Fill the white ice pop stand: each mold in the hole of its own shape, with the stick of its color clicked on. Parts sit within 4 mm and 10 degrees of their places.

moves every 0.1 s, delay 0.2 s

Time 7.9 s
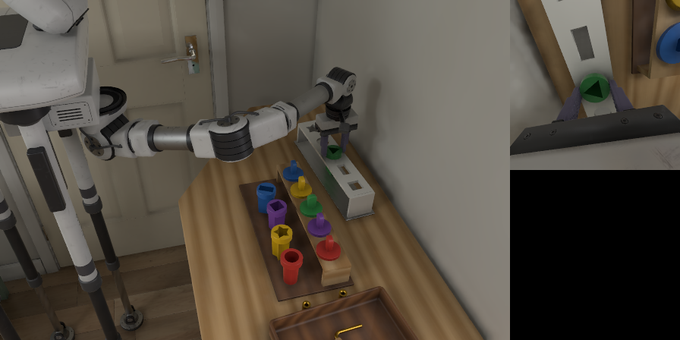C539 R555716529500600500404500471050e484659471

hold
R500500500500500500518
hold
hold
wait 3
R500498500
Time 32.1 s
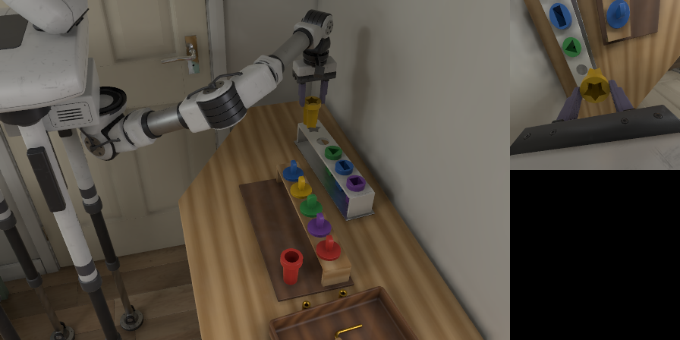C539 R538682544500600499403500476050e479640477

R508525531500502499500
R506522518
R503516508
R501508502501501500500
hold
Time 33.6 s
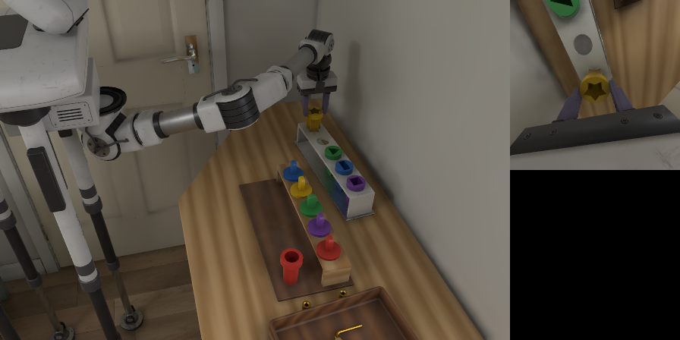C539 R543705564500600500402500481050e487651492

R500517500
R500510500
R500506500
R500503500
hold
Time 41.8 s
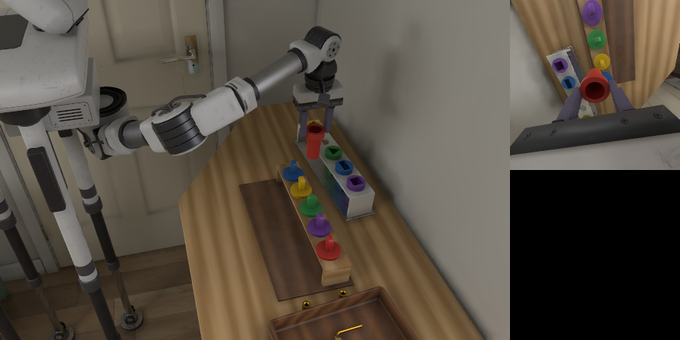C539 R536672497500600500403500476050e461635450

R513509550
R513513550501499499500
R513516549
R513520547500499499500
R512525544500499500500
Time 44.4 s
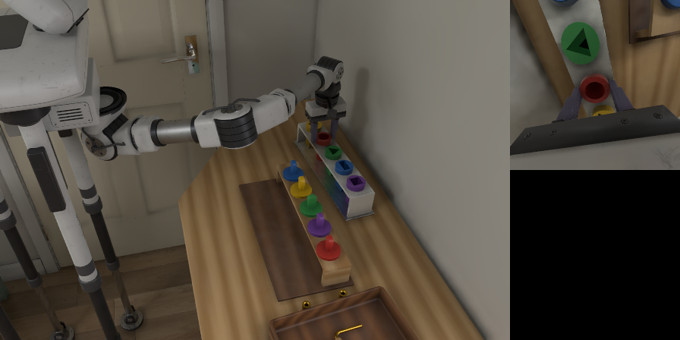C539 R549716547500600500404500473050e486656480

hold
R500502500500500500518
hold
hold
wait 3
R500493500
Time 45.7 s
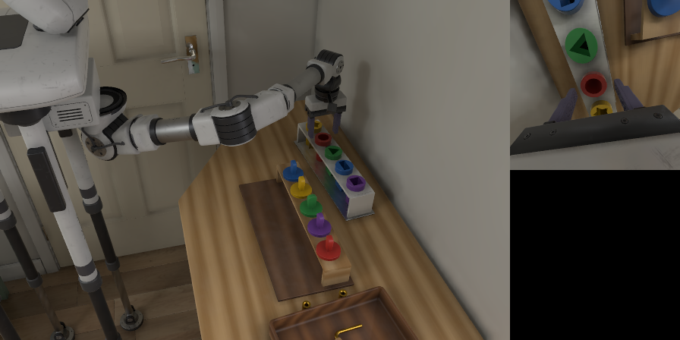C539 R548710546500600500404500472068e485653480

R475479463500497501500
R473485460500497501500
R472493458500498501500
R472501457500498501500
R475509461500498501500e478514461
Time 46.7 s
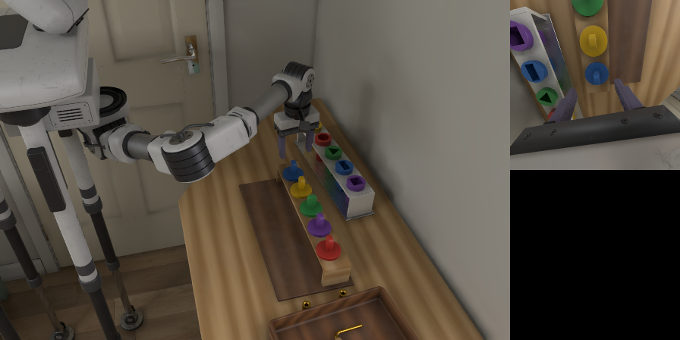C539 R525701510501600500407501464068e463649443

hold
hold
hold
R500502501500503500468
R499506501500506500500
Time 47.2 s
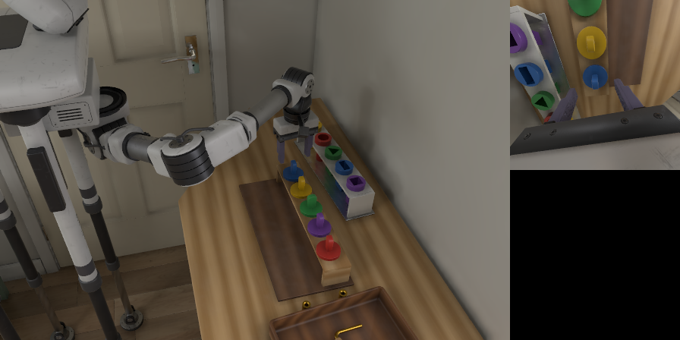C539 R524704509500600500407500464068e463651442

R499512500500508500500
R500517500500509500500
R500521500500506500500
R500523500
R500517500
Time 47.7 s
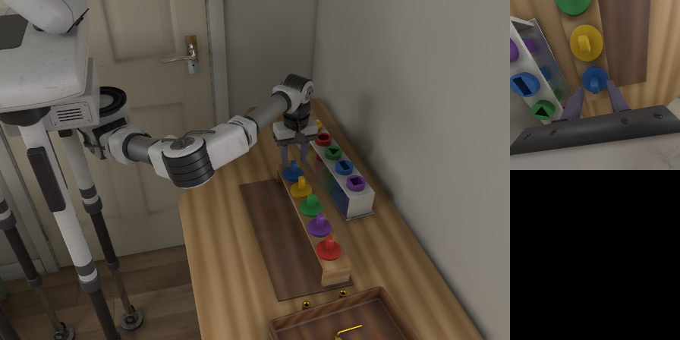C539 R524710510500600500403500476037e463652442

R500509500
hold
R500501500
hold
hold
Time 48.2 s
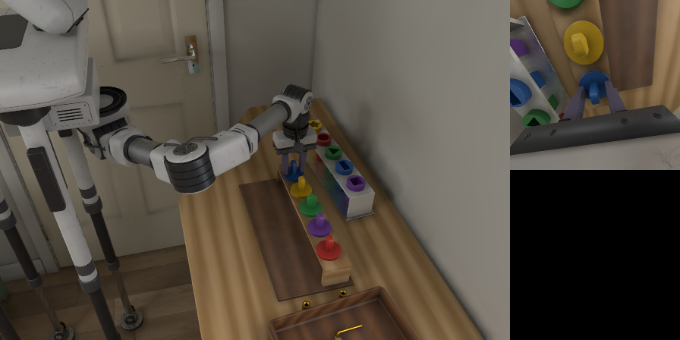C539 R524716510500600500403500476036e464655441

R500500500500501500464
hold
hold
hold
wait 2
R500498500
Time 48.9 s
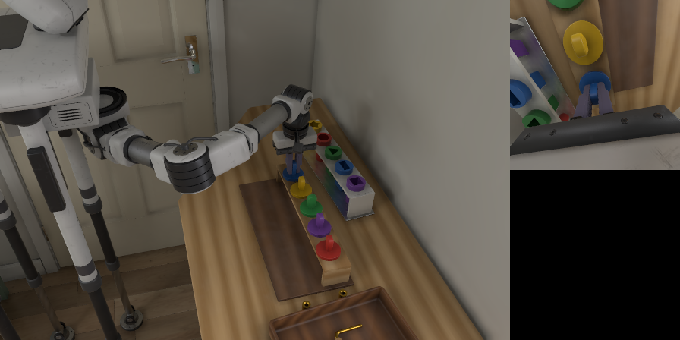C539 R524716510500600500403500477012e464655441

R500489500
R500478500
R500465501500499500500
R503456500
R516456502500499500500
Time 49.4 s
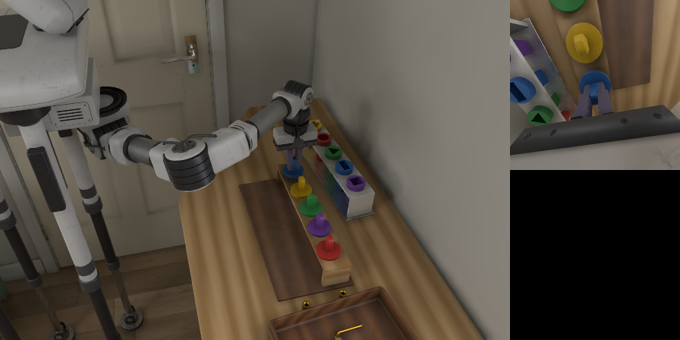C539 R524713510500600500403500477011e463653442

R530462503500498500500
R539471504500498500500
R544478504500498499500
R548486504500498499500
R549495504500498499500
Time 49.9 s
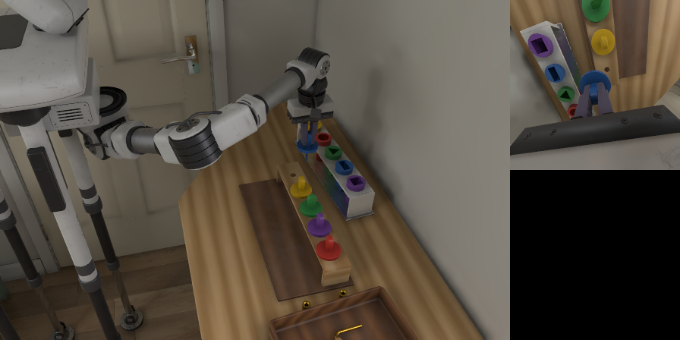C539 R535691510499600500403499474011e468645451

R543509503500498499500
R532519502500498499500
R519521501
R508516500
R502509500
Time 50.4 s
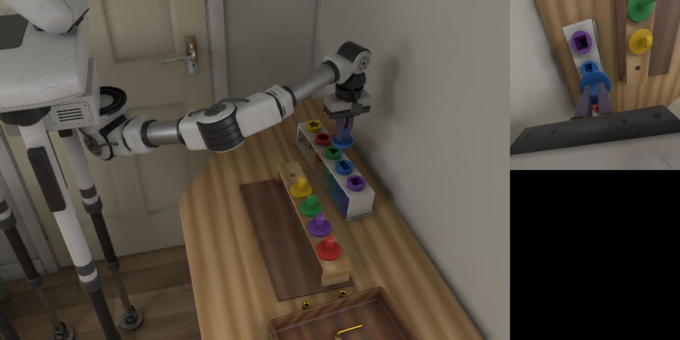C539 R558691512500600500404500471011e480649468

R500503500500499500500
R500501500
hold
R500501500
R501506499
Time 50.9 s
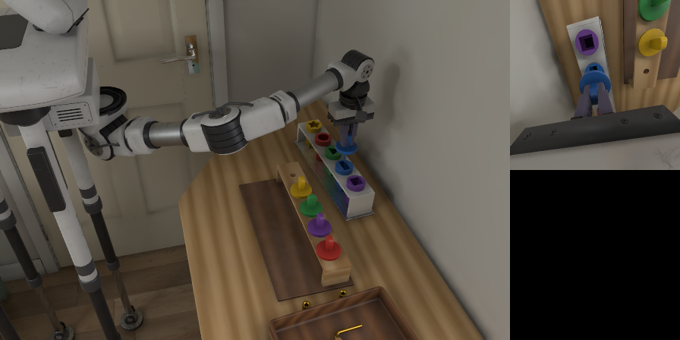C539 R560695512500600500405500470011e481651469

R501512499
R501519499
R501524499
R500526500
R500524500
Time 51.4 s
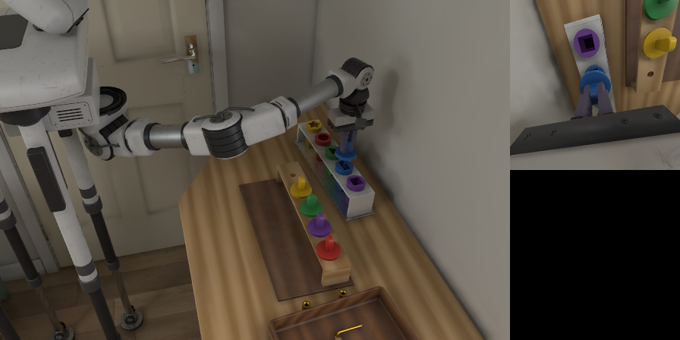C539 R560702512500600500405500470011e481654468

R500524500
R501526500
R501520500
hold
R500506500
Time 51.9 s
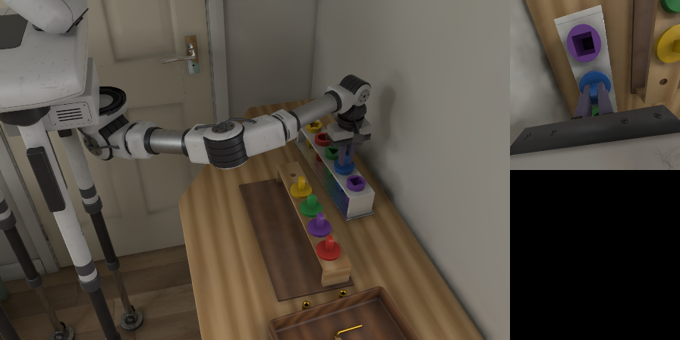C539 R560712512500600500405500469011e482659466

R500501500
R500500500
hold
hold
R500500500500500500525
hold
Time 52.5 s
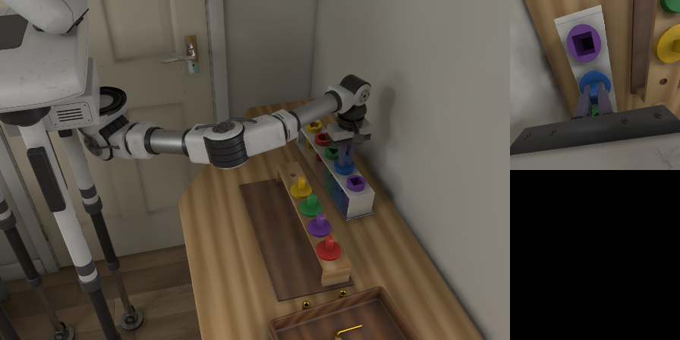C539 R560712512500600500405500469011e482659466

hold
hold
hold
hold
R500494500
R500483500
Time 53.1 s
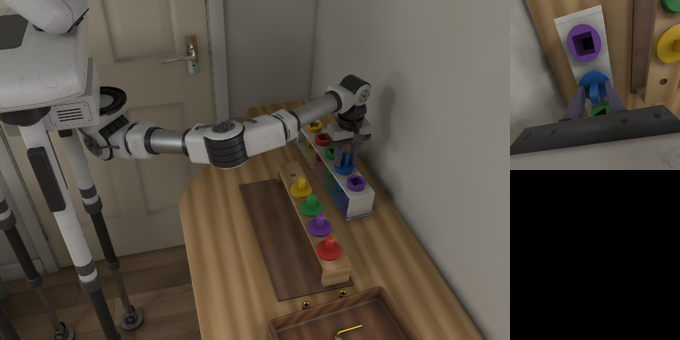C539 R560712512500600500405500469036e482659466

R496471497
R488462493500501500500
R475465485
R463478477500502500500
R456492472
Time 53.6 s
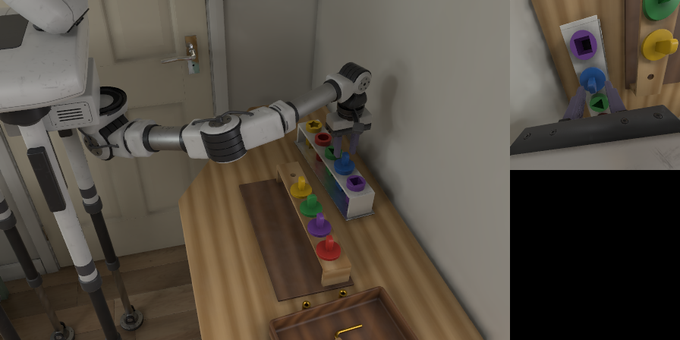C539 R559703511500600500405500470036e480653465

R454502471499502501500
R456511473499502501500
R463518477500502501500
R474521483
R486519491
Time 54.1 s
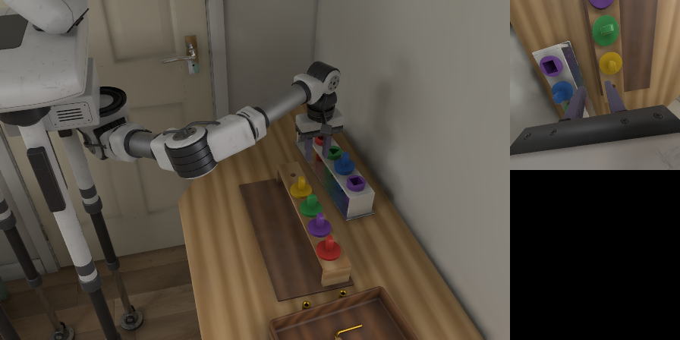C539 R536696497501600499404501473036e463649443

R494513497
R498506499
R500502499500501500500
hold
hold
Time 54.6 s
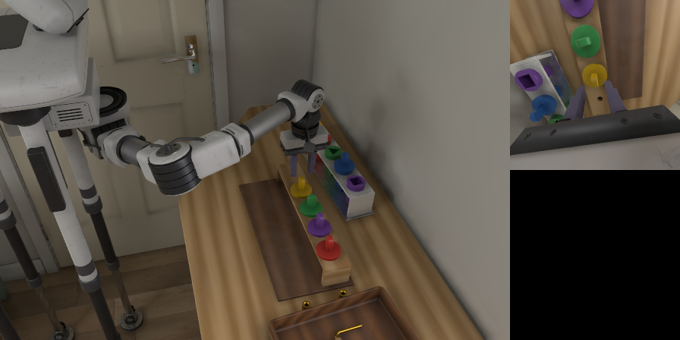C539 R528704493500600500403500474036e457652436

R500509500500501500500
R500518500500503500500
R500525500
R500526500500501500500
R500519500
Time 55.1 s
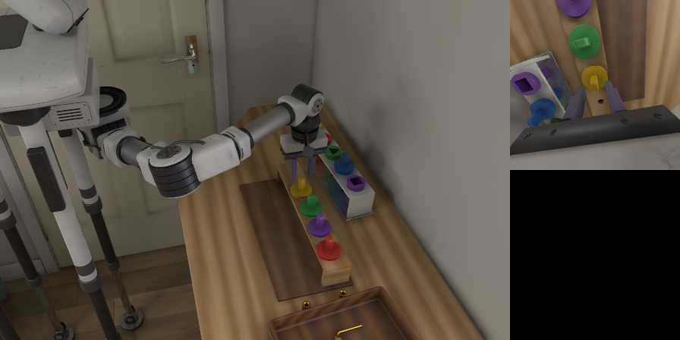C539 R528708492500600500403500477036e457654436

R501510499
R500504500
hold
hold
hold
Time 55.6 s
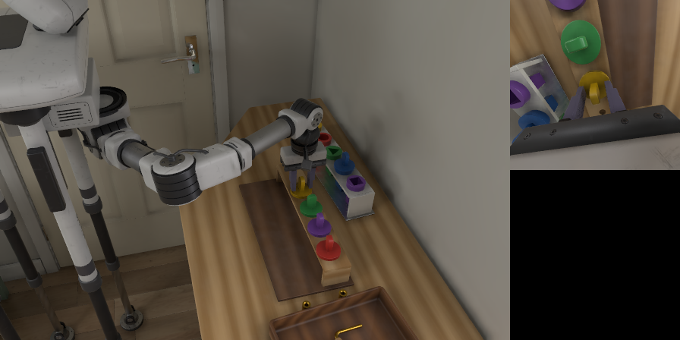C539 R528716492500600500403500478036e457658435

R500500500500500500464
hold
hold
hold
hold
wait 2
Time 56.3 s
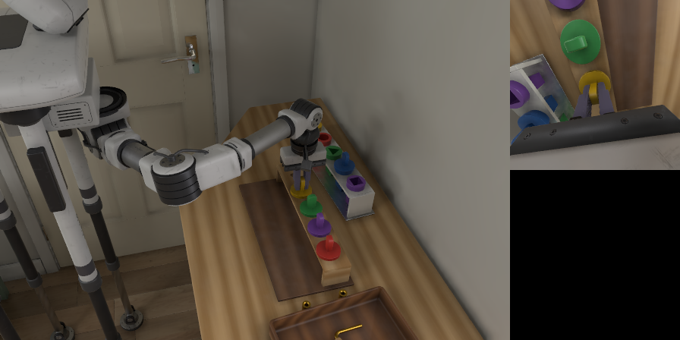C539 R528716492500600500403500478013e457658435

hold
R500494500
R500483500
R500470501
R500458501
R501455510500499500500
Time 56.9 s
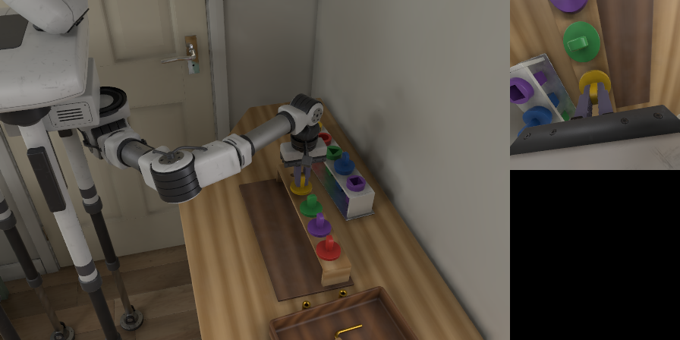C539 R528711492500600500402500478011e457656435

R505459524
R508468537500498500500
R509477545
R509484549500499500500
R511488550500498500500
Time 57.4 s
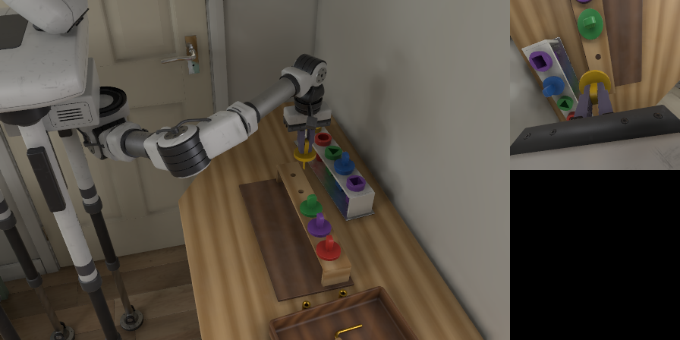C539 R531691504500600500403500476011e461646443

R511492550
R510495550500498500500
R510497551
R511499551501498499500
R511502551
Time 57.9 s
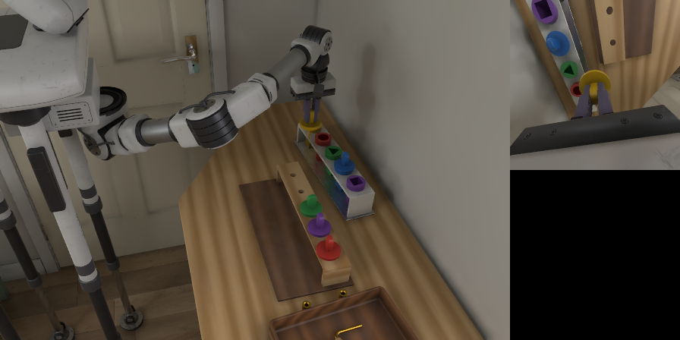C539 R537685531499600499404499473011e475643463

R511505550
R510510547500498500500
R509516540
R506519528
R503516514
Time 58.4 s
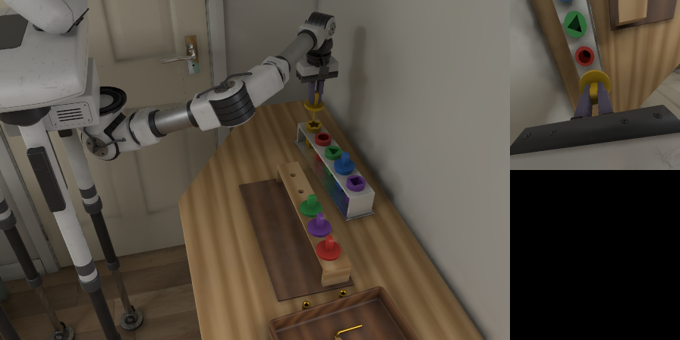C539 R542689558499600499405499470011e484645487

R501511505501499499500
hold
R500501500500500500500
hold
hold
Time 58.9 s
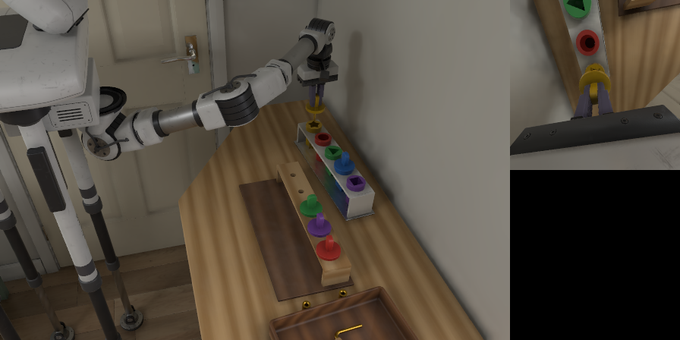C539 R543695564500600500405500469011e487649493

R500505500
R500512501
R500520501
R500525500
R500526500
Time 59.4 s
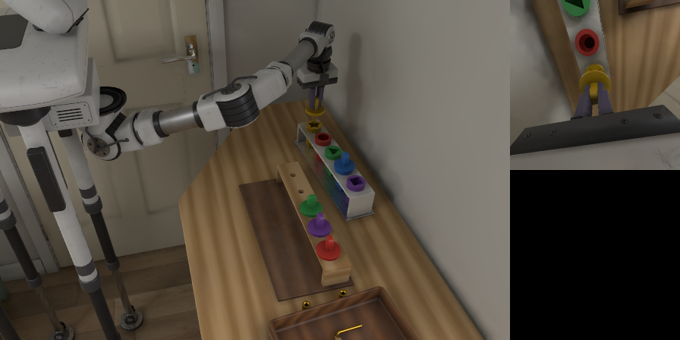C539 R543698564500600500405500469011e487650493

R501524500
R500524500
R501525500
R501519500
R500511500
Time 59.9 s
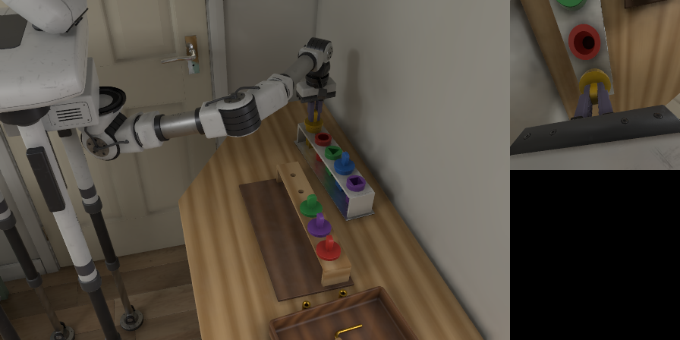C539 R543709564501600500405501469011e488655491

R500505500
R500500500
R500499500
hold
hold
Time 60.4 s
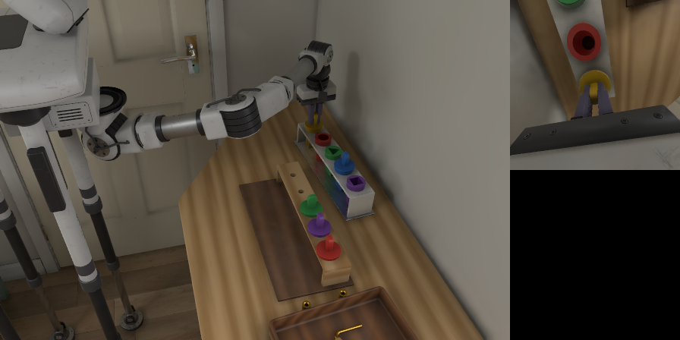C539 R543712564500600500405500469011e489656491

hold
R500500500500500500525
hold
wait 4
R500498500
R500488500
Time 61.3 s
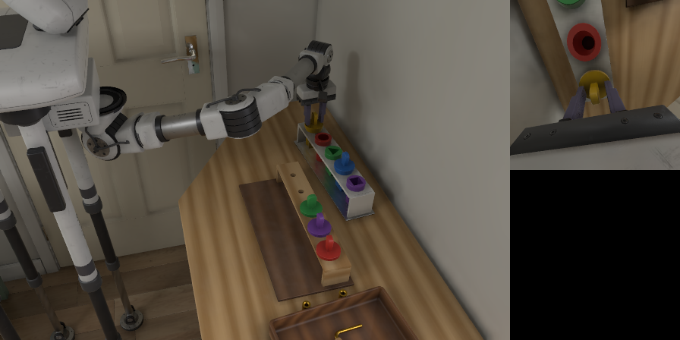C539 R543712564500600500405500469036e489656491

R499477499500501500500
R499469494500507500500
R498466487500513500500
R497471477500516500500
R496479467500518500500
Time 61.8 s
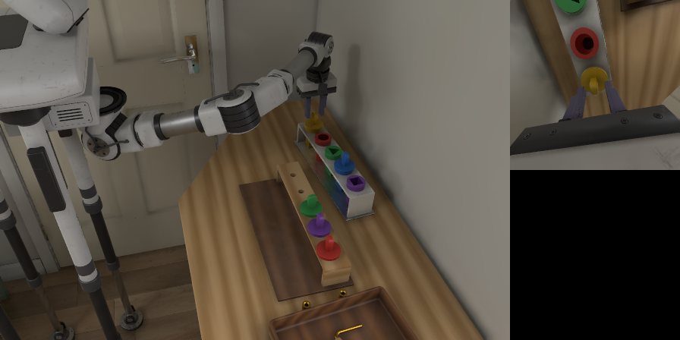C539 R543705563500600500404500471036e487652491

R496485461500519500500
R496490459500518500500e486487468
R496493458500518501500
R495495458500518501500
R495496458500518500500
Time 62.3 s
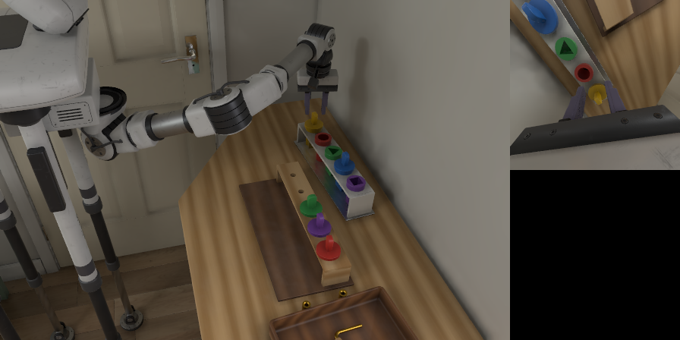C539 R541692545501600500400501506036e481644477

R495498458500519500500
R496499458500519501500e487505470
R496500459500518501500e488509471
R496502458499518500500e485505473
R495503458499518500500
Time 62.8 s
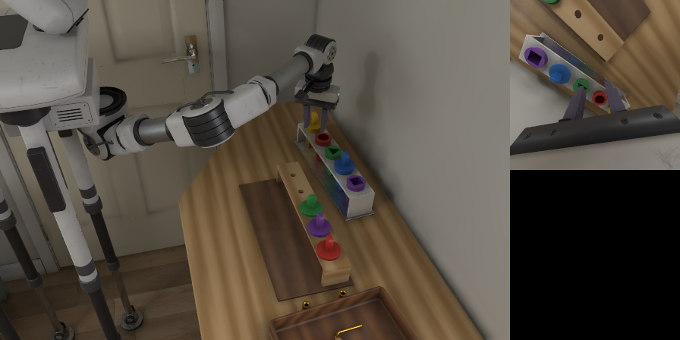C539 R539690522500600500409500540036e473642460

R495504458500518500500
R496505458500518500500
R496507459500518500500
R496508459500518500500
R496511460500518500500
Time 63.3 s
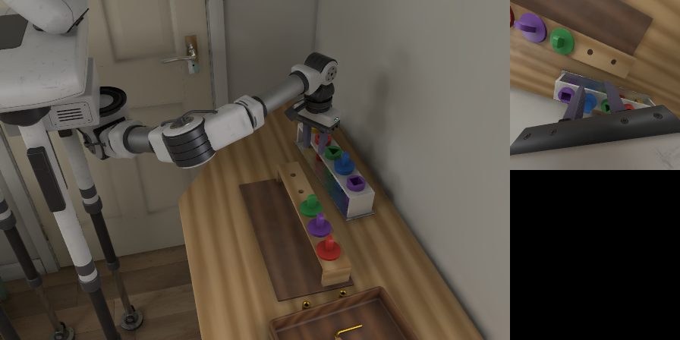C539 R536691500500600500427500569036e463643446

R496514462500518500500
R497518467500517500500
R497519474500515501500
R498517484500511500500
R499512493500506500500
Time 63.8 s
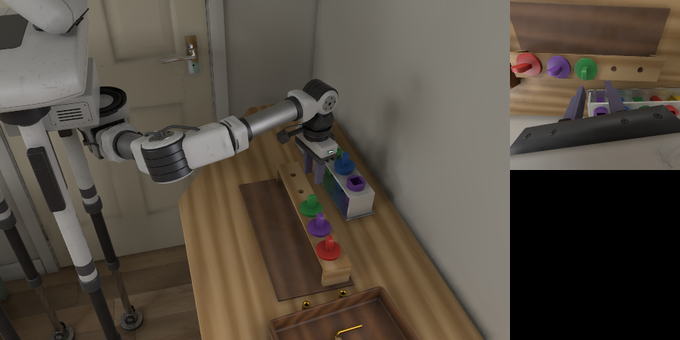C539 R534698479500600500454500589036e453645436

R500507498500503500500
hold
hold
hold
R501509500500501500500
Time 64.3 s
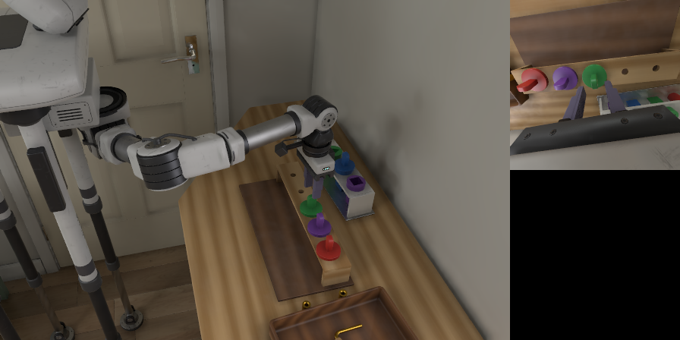C539 R534704475500600500465500594036e452647434

R501519500
R501526500500501500500
R500526499
R500519500
R500511500
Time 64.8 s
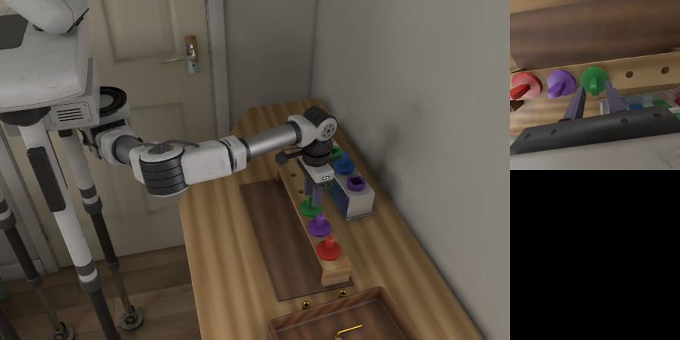C539 R534712475500600500466500594036e452650433

R500505500
hold
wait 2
R500499500500500500464
hold
hold
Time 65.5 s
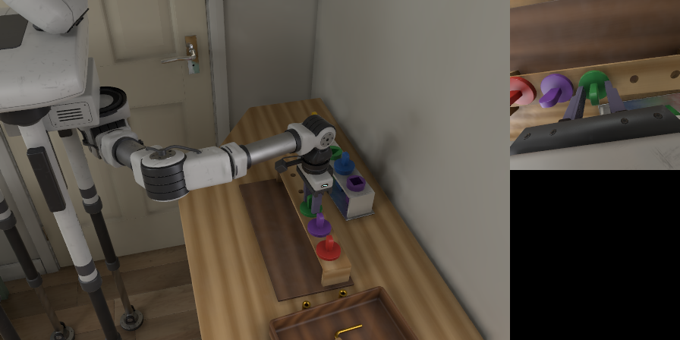C539 R534717475500600500466500594036e453653433

hold
hold
hold
R500495500
R500484500
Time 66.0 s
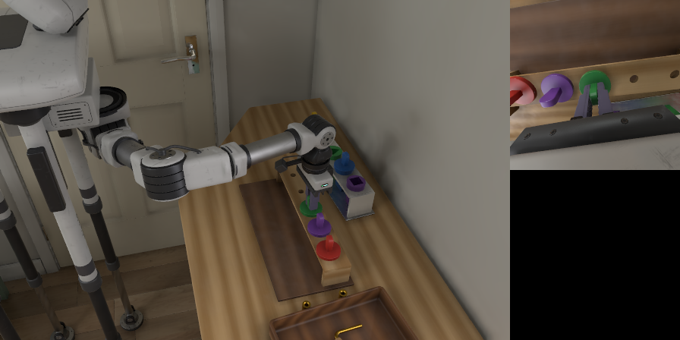C539 R534716475500600500466500594011e452653433

R500471501500499500500
R500461501499497500500
R500461504499493500500
R502467508500487500500
R505475513500483501500
